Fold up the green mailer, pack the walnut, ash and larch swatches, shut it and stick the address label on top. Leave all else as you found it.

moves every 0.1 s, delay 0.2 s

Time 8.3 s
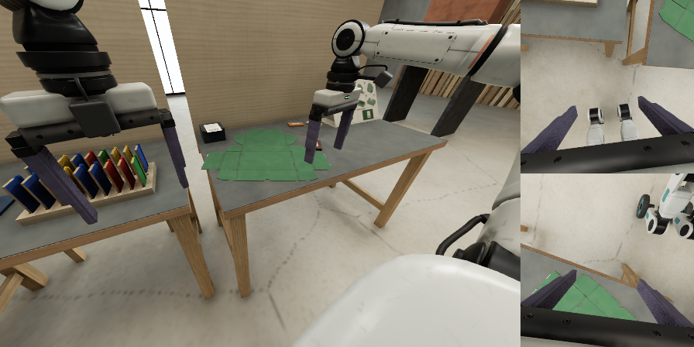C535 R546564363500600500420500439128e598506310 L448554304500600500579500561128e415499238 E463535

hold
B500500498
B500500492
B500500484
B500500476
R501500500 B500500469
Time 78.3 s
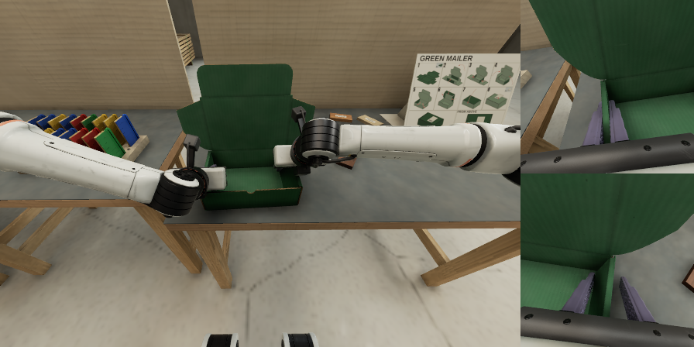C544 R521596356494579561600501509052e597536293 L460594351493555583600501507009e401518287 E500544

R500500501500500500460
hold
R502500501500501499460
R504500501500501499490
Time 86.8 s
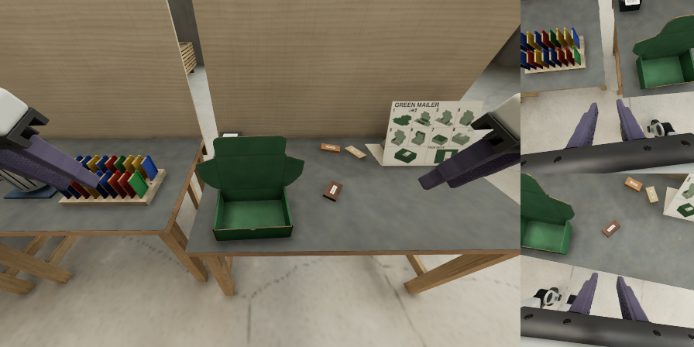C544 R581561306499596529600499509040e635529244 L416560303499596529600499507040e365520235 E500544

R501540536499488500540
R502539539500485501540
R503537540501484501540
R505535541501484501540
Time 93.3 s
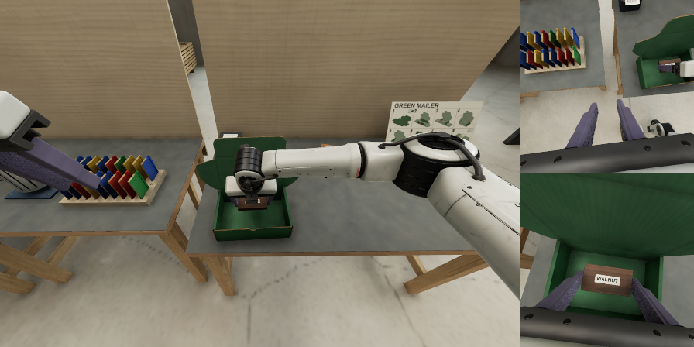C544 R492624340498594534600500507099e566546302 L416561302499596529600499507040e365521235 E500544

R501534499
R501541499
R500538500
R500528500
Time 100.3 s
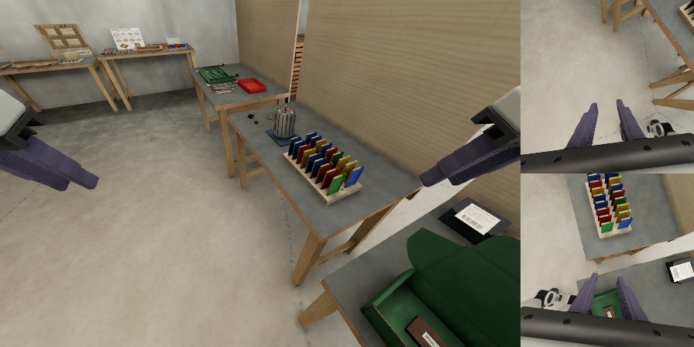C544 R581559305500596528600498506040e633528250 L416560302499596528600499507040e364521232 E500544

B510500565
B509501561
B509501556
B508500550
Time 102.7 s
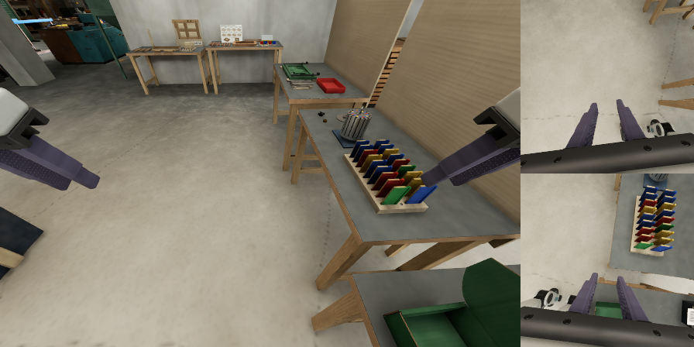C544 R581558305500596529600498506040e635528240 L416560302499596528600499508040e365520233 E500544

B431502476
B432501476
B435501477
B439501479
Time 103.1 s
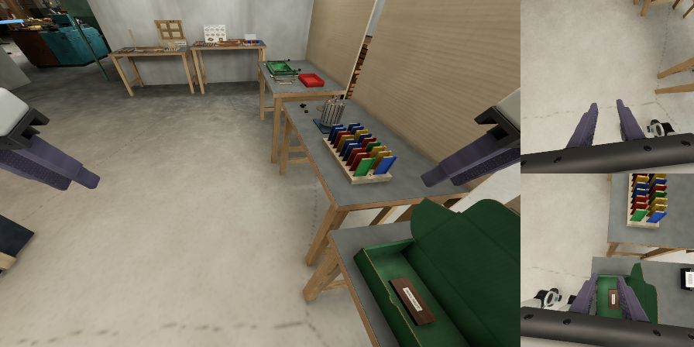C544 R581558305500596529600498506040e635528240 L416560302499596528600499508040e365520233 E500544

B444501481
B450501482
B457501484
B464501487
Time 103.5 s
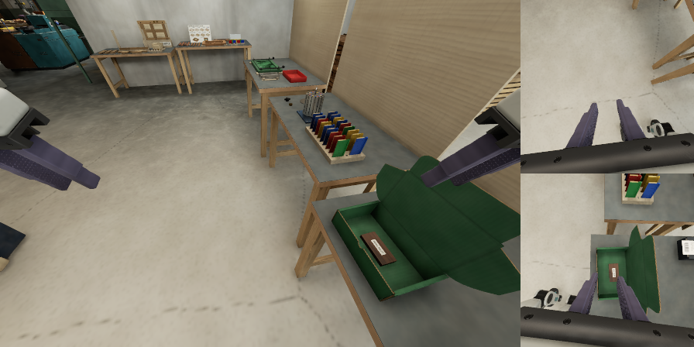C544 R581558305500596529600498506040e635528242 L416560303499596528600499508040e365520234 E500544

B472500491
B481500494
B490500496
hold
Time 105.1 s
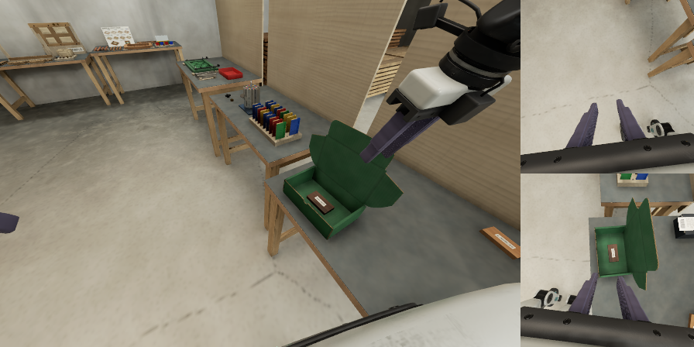C544 R545558330489596527590498544040e618528296 L394560265488596526589499545040e373520183 E477544

E366500
E390500
E423500
hold
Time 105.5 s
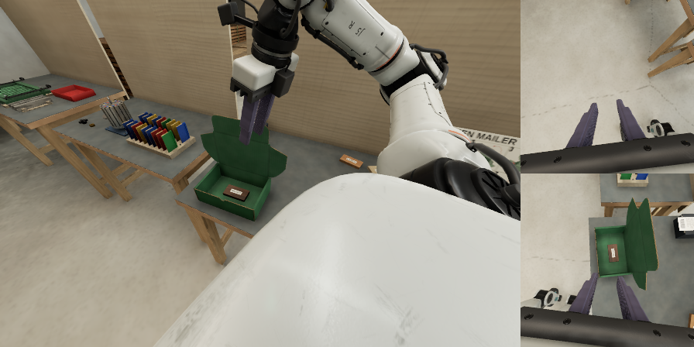C544 R478558338476596515547498588040e557528352 L393560197476596514546499589040e423520118 E441544

hold
hold
hold
hold
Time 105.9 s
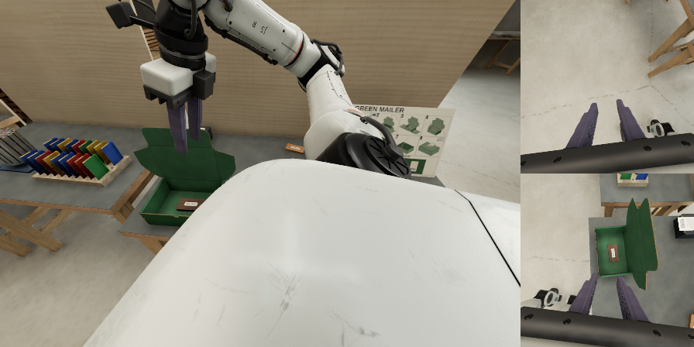C544 R457558331473596510529498596040e531528361 L402560176473596509528499596040e447520105 E430544

hold
hold
R515511513500500500540
R531521526500500500540
R538524531500500500540
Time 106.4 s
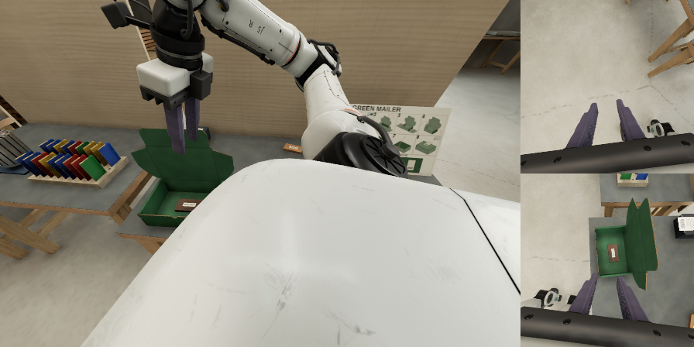C544 R459560334473596510529498596040e535530361 L402560176473596509527499596040e447520105 E430544

R536524530500500500540
R535524530501498497540
R536524531502496494540
R537523531503495491521e526512485
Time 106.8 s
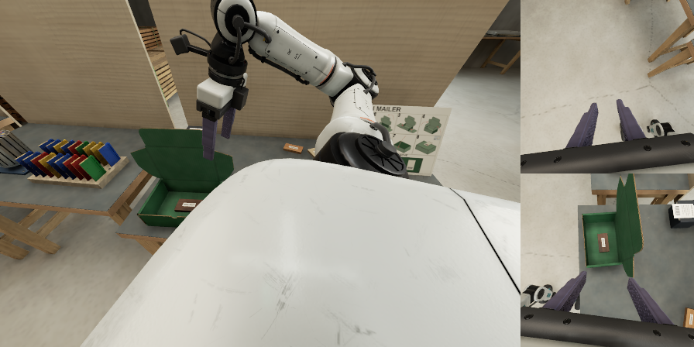C544 R474571347474596510527498596107e558539354 L402560176473596509527499596040e447520104 E430544

R537522531504494489500
R536521531504493488500
R537522531504493487500e516495489
R537522531503493487500e514492490
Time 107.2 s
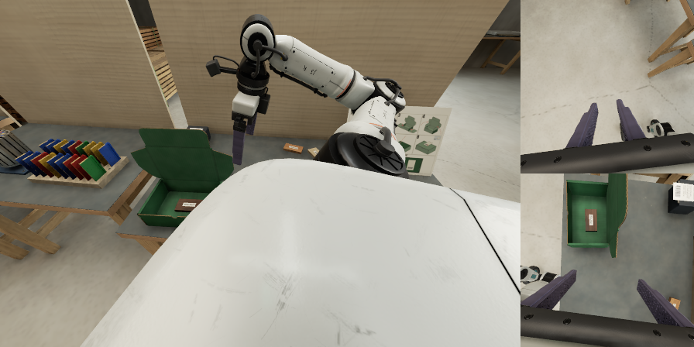C544 R490580361487598513517490598128e568543348 L402560176473596509527499596040e447520104 E430544

R536521532503493488500e514488490
R535521532503493488500
R536522533502493488500
R535523532502493488500
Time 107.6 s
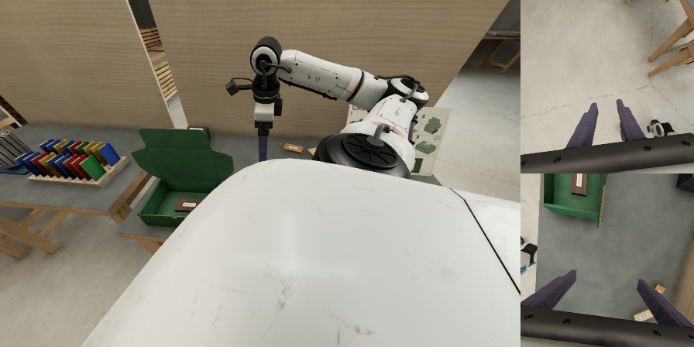C544 R506590375504599516504483599128e574539344 L402560176473596509527499596040e447520104 E430544

R535523532502493488500
R534522531501493488500
R534522531501494487500e497498503
R534523532501494487500
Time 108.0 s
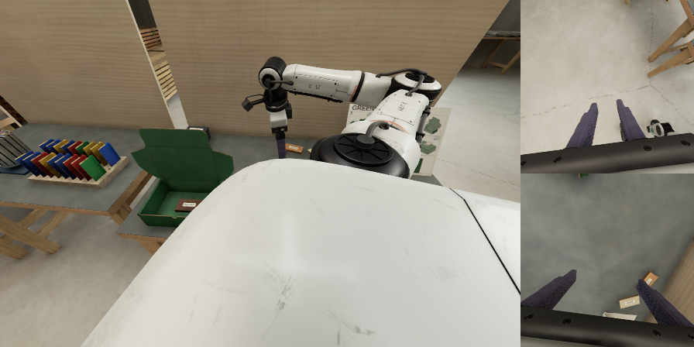C544 R521600389520596519491483598128e575536343 L402560176473596509527499596040e447520104 E430544

R533524532500493488500
R534524532499493488500
R534524531500493488500
R534524531500494487500
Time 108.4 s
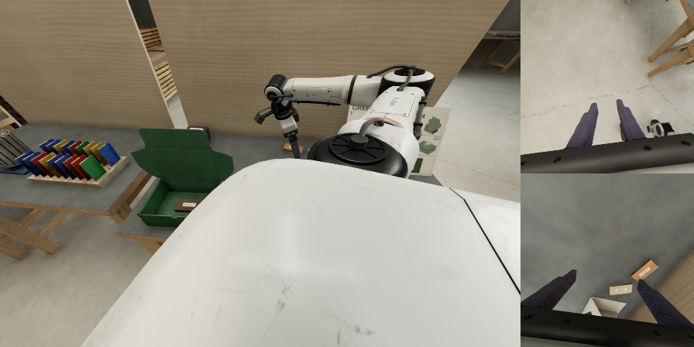C544 R536611403536591521478486597128e572534346 L402560176473596509527499596040e447520104 E430544

R534524532499494487500e482503513
R533524532498494488500e481507513
R533524531498494488500
R532524531498495490500
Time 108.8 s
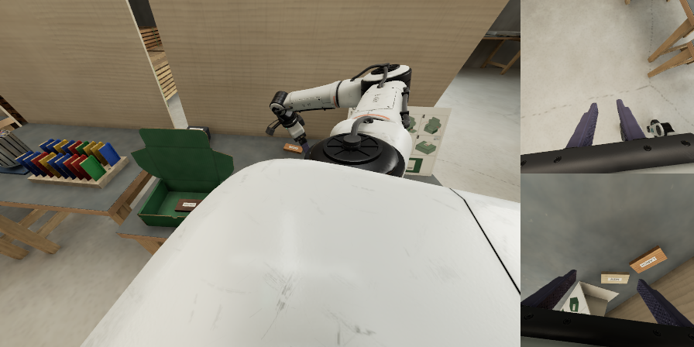C544 R551621417551583523467494594128e564535351 L402560176473596509527499596040e447520104 E430544

R530522529499497492500
R518513518500498496500
R505505506
R499501500
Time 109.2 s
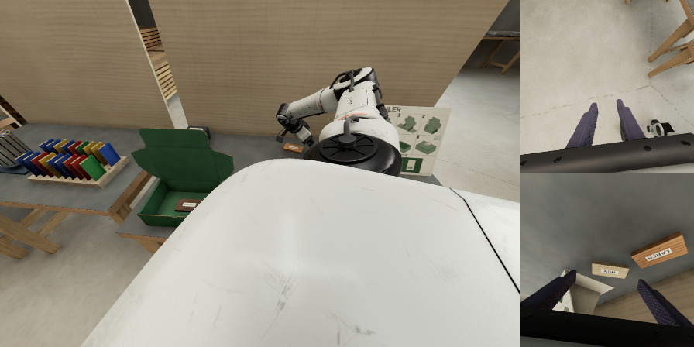C544 R564630428560576524462501592128e554538356 L402560176473596509527499596040e447520104 E430544

hold
hold
hold
R498500500
hold
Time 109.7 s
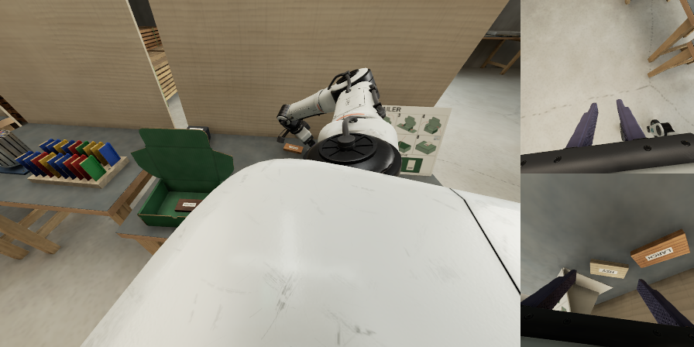C544 R564630428559577525462500592128e554538356 L402560176473596509527499596040e447520104 E430544

hold
hold
R510514506
R521526511
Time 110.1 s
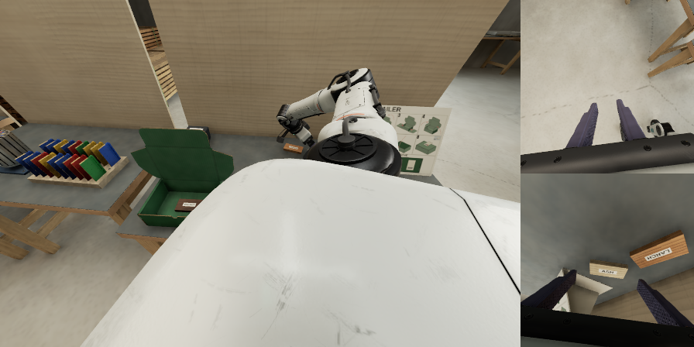C544 R563630428559577525462500592128e554538356 L402560176473596509527499596040e447520104 E430544

R524529511
R520524509
R513515506
R506508503
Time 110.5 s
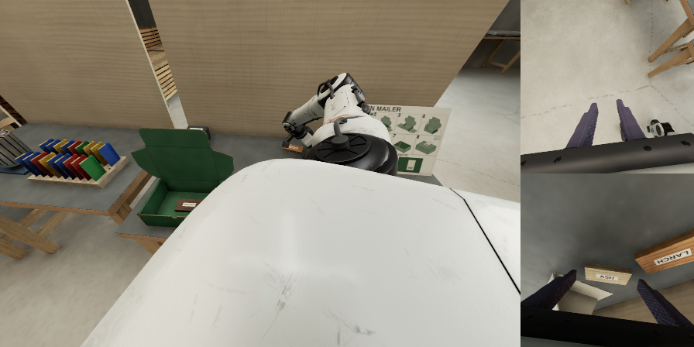C544 R572641433559577524462500592128e545543358 L402560176473596509527499596040e447520104 E430544

hold
hold
hold
R500500500500500500460
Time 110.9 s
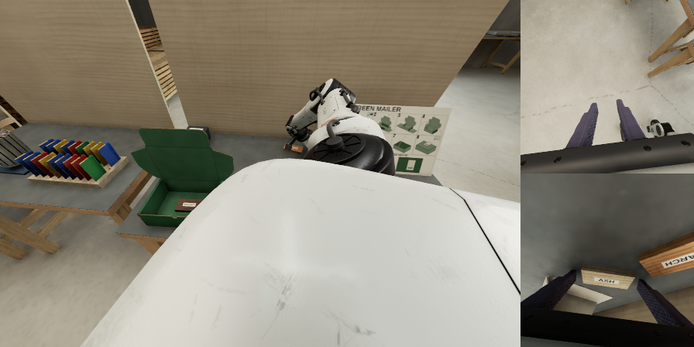C544 R574643434559577525462500592128e543545359 L402560176473596509527499596040e447520104 E430544

R500500500500500500460
R500500500500500500460
R500500500500500500466
hold
hold
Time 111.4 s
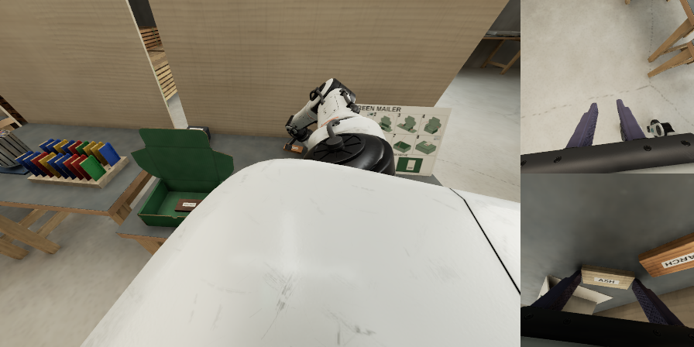C544 R574643434559577525462500592099e543545359 L402560176473596509527499596040e447520104 E430544

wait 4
R501500499
hold
hold
hold
R500494500
R498488498
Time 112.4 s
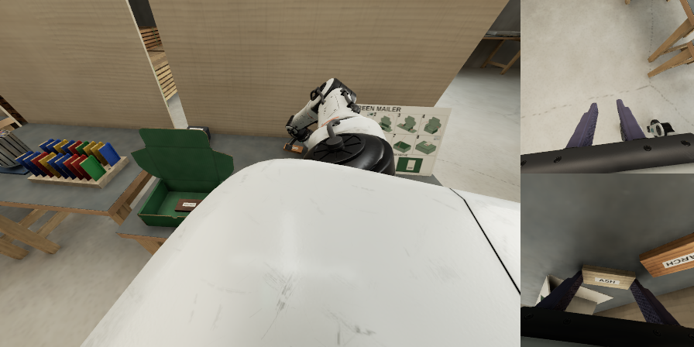C544 R574643433559577525462500592099e544544359 L402560176473596509527499596040e447520104 E430544

R487480486
R474474474
R468472468
R467474466
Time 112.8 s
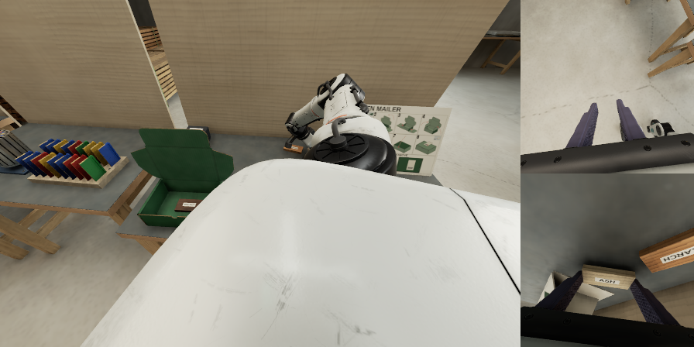C544 R570637429559577525461500592099e554538356 L402560176473596509527499596040e447520104 E430544

R468476466
R468478465
R467480463497499501500e511499494
R467482462494496503500
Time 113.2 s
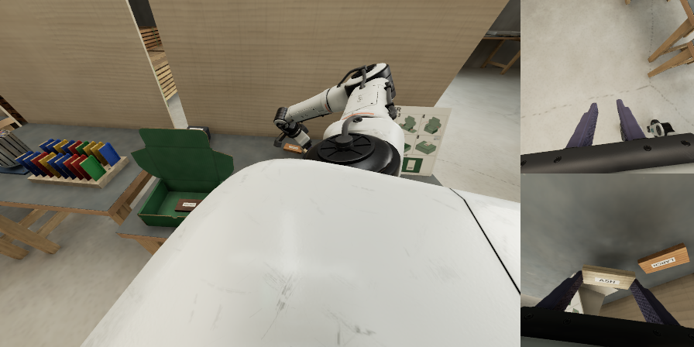C544 R556626415559577526461499592099e562534352 L402560176473596509527499596040e447520104 E430544

R466483463492493505500
R467484463490491506500
R465485462490489507500
R464486461491489508500e509502494
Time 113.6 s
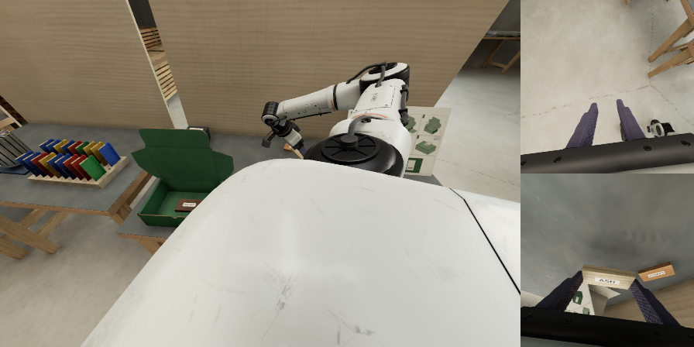C544 R541617399552582524454504588099e567533348 L402560176473596509527499596040e447520104 E430544

R464487461492489507500
R463488462493489507500
R462489463494489506500
R462490464495489506500
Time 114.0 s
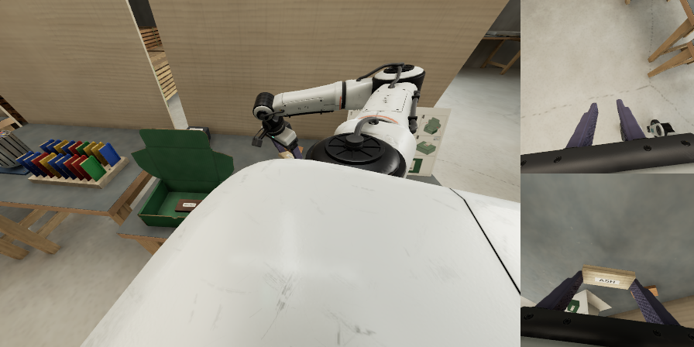C544 R526611383539589522439508578099e570534347 L402560176473596509527499596040e447521104 E430544

R461491464496489506500
R460491465497489505500e482507512
R460492466498489504500e476509515
R460494467499490504500
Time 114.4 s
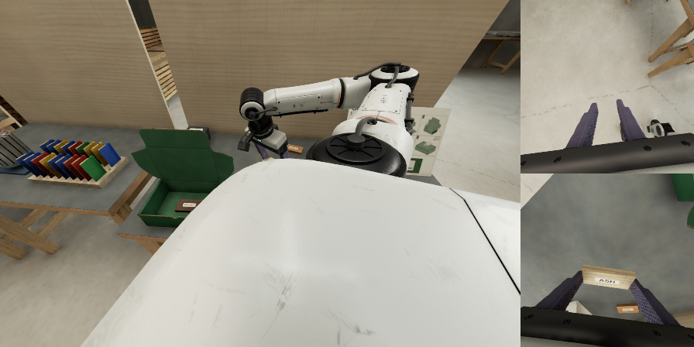C544 R510607367527594523426506567099e565535350 L402560176473596509527499596040e447521104 E430544

R458495469501490504500
R456496470502489503500
R454499471503489502500
R453500474503490502500
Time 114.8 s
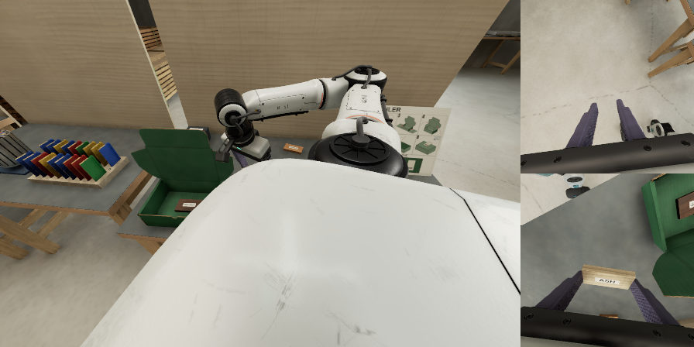C544 R492604353518595527416501554099e548538358 L402560176473596509527499596040e447520104 E430544

R452502477504490502500
R452505481505489501500
R451509485506489500500
R450512490507489499500e442507493
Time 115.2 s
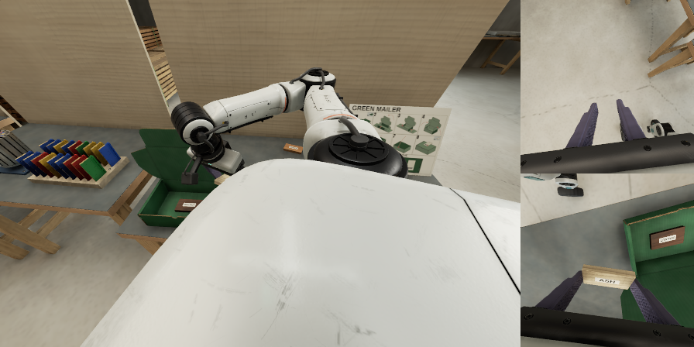C544 R471604342511593535408496540099e522541361 L402560176473596509527499596040e447520104 E430544

R450515497508490499500e446499489
R451517504509490499500e452499486
R454521512510489498500
R457525518510489497500
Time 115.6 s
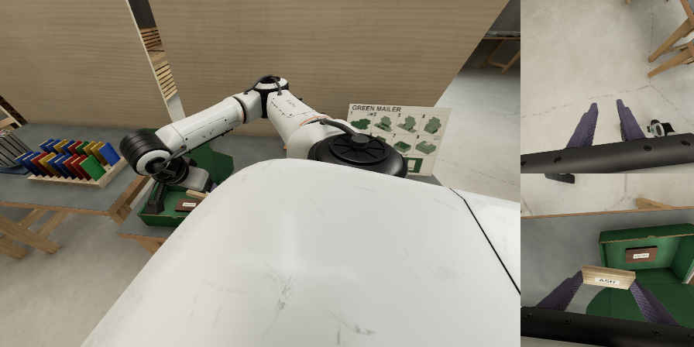C544 R450610338507588546403495525099e497542357 L402560176473596509527499596040e447520104 E430544

R461526524511489496500
R467525526511490495500
R481515518507493497500
R494505507
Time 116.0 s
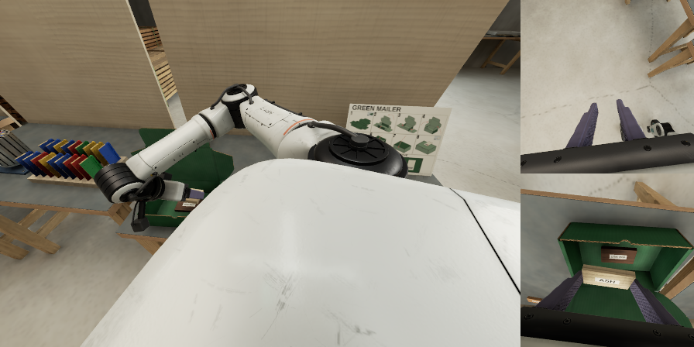C544 R432620346504579561400499509099e484547350 L402560176473596509527499596040e447520104 E430544

hold
hold
R500513500
R500526500
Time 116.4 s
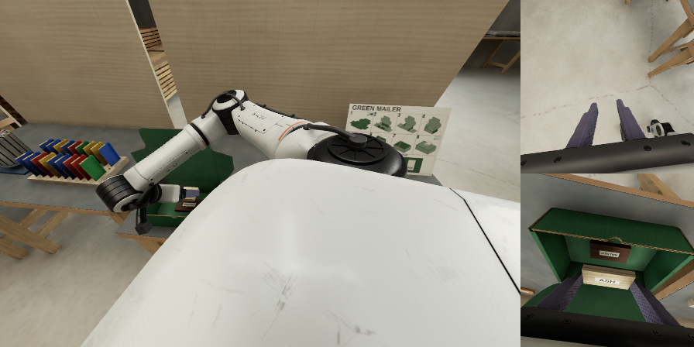C544 R428623349503577564400500505099e483547349 L402560176473596509527499596040e447520104 E430544

R501531501
R500529500
R500522500
R500515500500500500519
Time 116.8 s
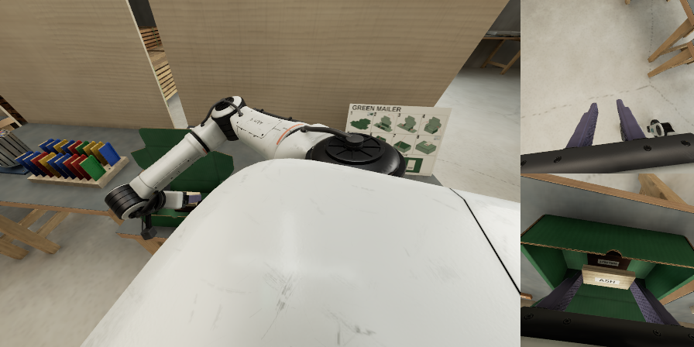C544 R429633349503577564400500505099e482553347 L402560176473596509527499596040e447520104 E430544

R500508500
R501504500
R500501500
hold
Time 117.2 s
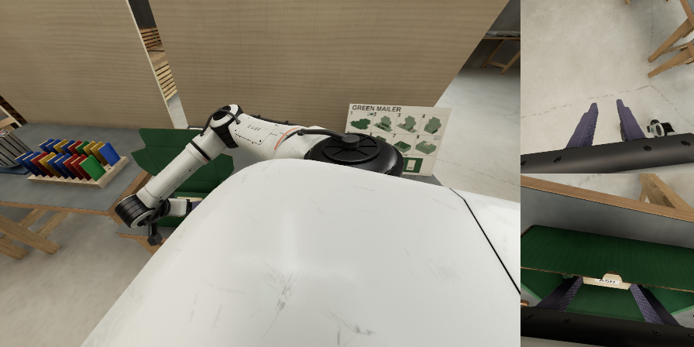C544 R428639349503577564400500505109e481555346 L402560176473596509527499596040e447520104 E430544

hold
R505479496
R511457492
R515449492498499501500
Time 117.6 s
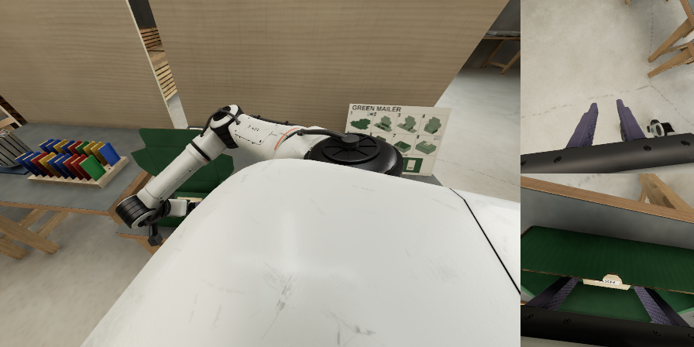C544 R429636349503577564400500505118e482554347 L402560176473596509527499596040e447520104 E430544

R518451494496498501510
R521453497494496502500
R524455499493496503500
R528458502493496503500
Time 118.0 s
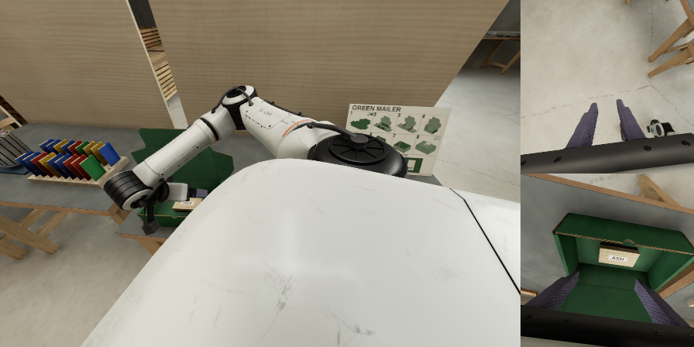C544 R437615346498580560400497501118e492544354 L402560176473596509527499596040e447520104 E430544

R531460505493496502500
R533463507493497502500
R536466509493497502500
R539470513493498501500
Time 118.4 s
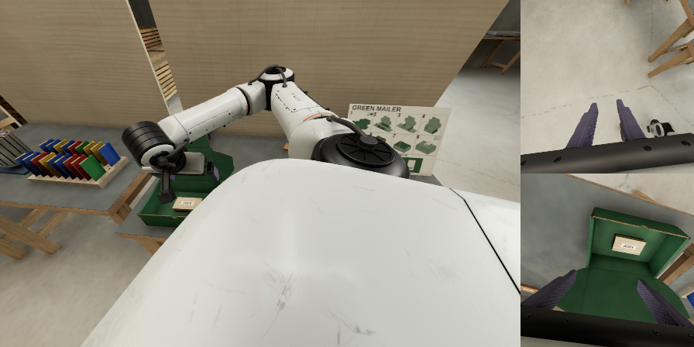C544 R450597348491586551400492495128e514536361 L402560176473596509527499596040e447520104 E430544

R541473516494498501500
R542477518494499500500
R542482521495500500500
R543486524495500500500
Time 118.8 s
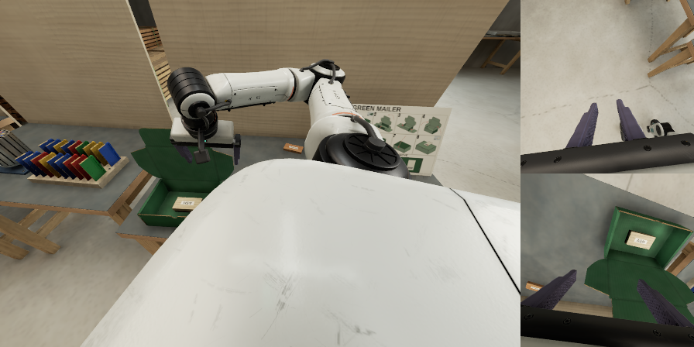C544 R467585354488590541401490493128e542536360 L402560176473596509527499596040e447520104 E430544

R544490526495500500500
R544494528496501500500e545516474
R542498529497502499500e536516476
R540502531497502499500e529514477
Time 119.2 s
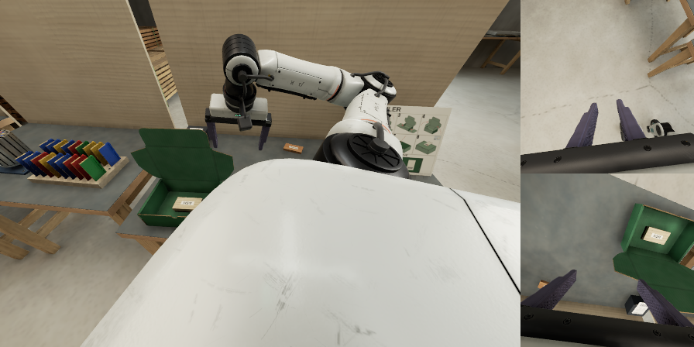C544 R486581366487593535401488494128e566542350 L402560176473596509527499596040e447520104 E430544

R539505532497503499500
R538508533498503499500
R538511534498504498500
R536515535498505498500e511502488
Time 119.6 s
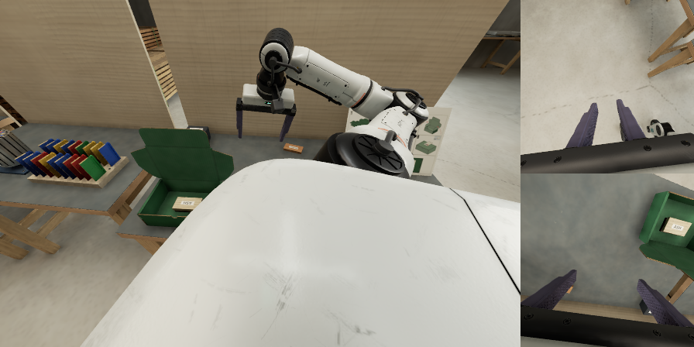C544 R503582380488595530401489498128e578546340 L402560176473596509527499596040e447520104 E430544

R533518536499505498500e508503491
R531520537500505498500e504502495
R530522537500506497500e502500498
R528524537500507497500e498500502
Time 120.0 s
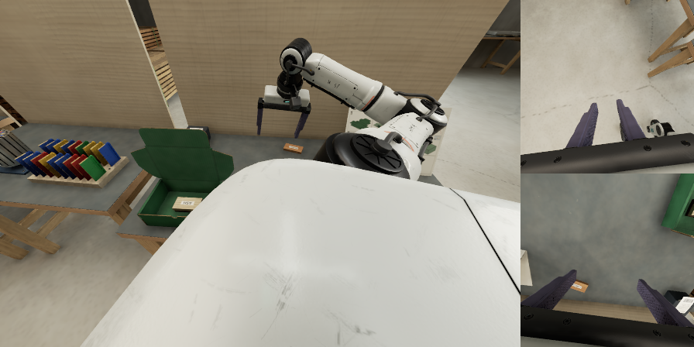C544 R517590395493596528400491505128e581547336 L402560176473596509527499596040e447520104 E430544

R525526538501508498500e496500504
R523528538502508498500e493498508
R521529538502509497500e490497511
R519530537502510497500e486499514
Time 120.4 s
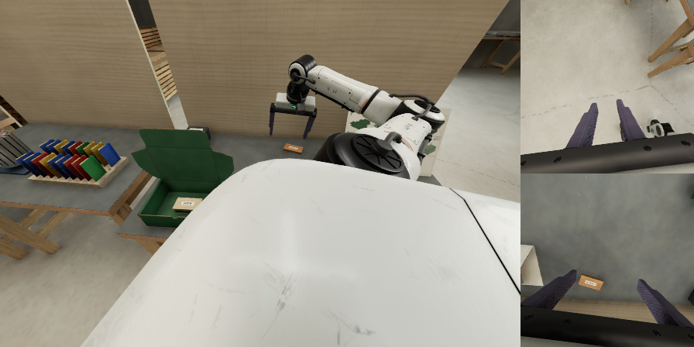C544 R529602412500596529401495516128e580547338 L402560176473596509527499596040e447521104 E430544

R516531538503510497500
R515533537503510497500
R513534537503510497500
R511534536503507498500
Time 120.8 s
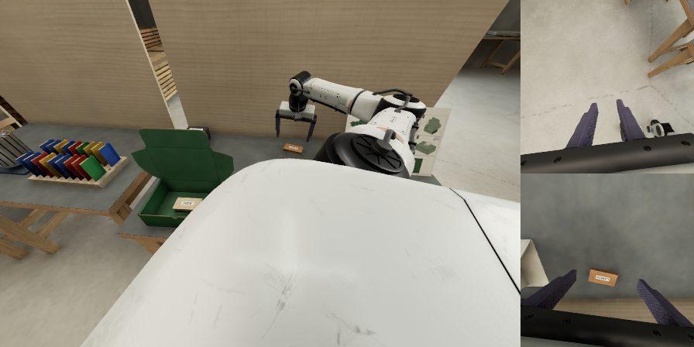C544 R537616428508595530405499530128e572546344 L402560176473596509527499596040e447521104 E430544

R509531533502503499500
R505518521e478500514
R499505509
R497500501501500500500
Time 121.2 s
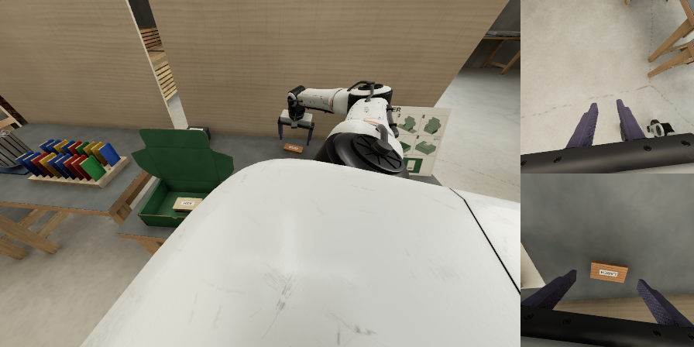C544 R542628441513594531407500537128e561544352 L402560176473596509527499596040e447520104 E430544

hold
hold
hold
hold
